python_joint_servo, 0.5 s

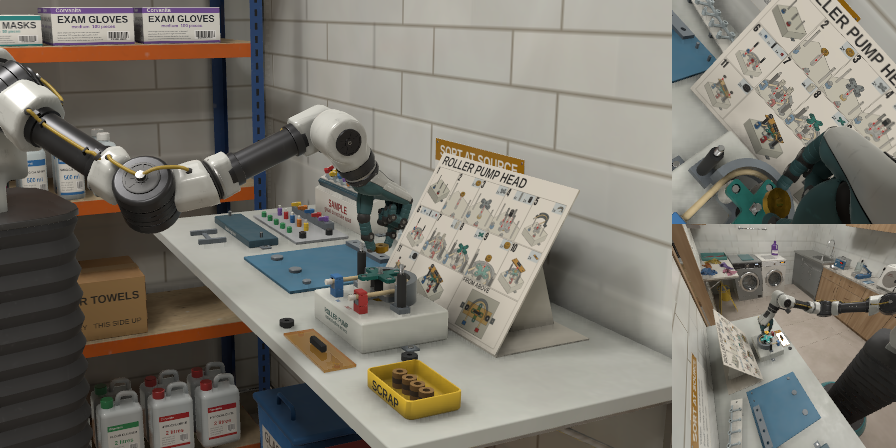R joints 31 58 75 61 -76 -16, 496 -597 158, 0 0 -100, 100 5 0, 13, tips 15 26 124, 15 64 125, 7 45 64, -10 43 56, -22 41 51. Torso joints 433. Base. Camera -451 -1739 554, 58 78 -24, 80 -60 0
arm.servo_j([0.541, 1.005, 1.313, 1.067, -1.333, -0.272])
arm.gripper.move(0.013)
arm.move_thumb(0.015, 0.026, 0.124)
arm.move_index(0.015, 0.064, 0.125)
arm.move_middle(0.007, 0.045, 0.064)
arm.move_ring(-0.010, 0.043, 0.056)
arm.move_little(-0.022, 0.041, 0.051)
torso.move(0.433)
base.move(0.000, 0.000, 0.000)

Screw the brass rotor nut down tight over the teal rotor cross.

arm.servo_j([0.505, 0.980, 1.294, 1.056, -1.283, -0.289])
arm.gripper.move(0.000)
arm.move_thumb(0.016, 0.034, 0.123)
arm.move_index(0.016, 0.058, 0.123)
arm.move_middle(0.007, 0.044, 0.064)
